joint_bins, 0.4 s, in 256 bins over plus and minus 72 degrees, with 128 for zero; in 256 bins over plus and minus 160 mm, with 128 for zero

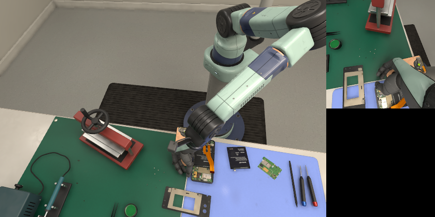R joints -75 60 -65 86 52 52 94, 548 356 22, 25 56 -79, 19 -83 -53, 13, tips 15 32 124, 24 62 125, 7 59 125, -10 40 66, -21 39 60. Camera 671 524 742, -24 -50 -83, -83 55 -9

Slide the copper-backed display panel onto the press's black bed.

126 126 128 133 128 126 126 45 128 128 128 128 128 128 128 130 128 128 128 128 128 128 128
